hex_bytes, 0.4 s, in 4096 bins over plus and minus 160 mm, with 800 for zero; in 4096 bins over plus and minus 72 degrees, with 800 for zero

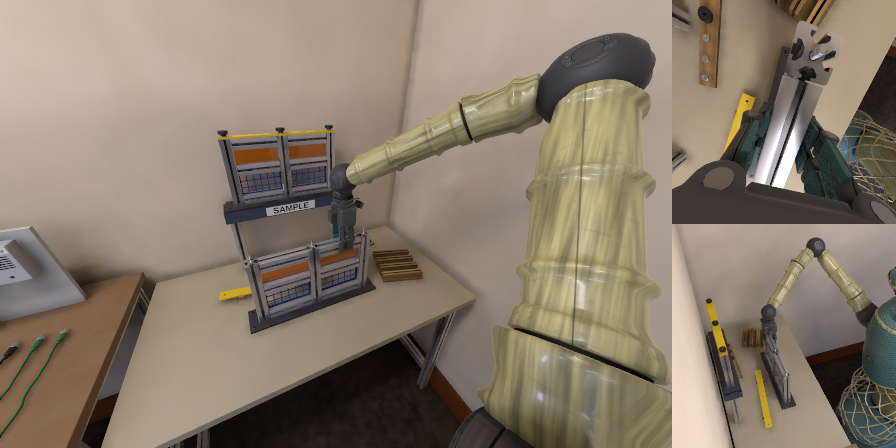R 23 443 638, 0 100 0, 41 0 -91, 38. Base. Head -31 30. Camera 679, 0 50 87, 100 0 0

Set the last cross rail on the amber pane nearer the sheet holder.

7FE80080D80080080084D800800800800800
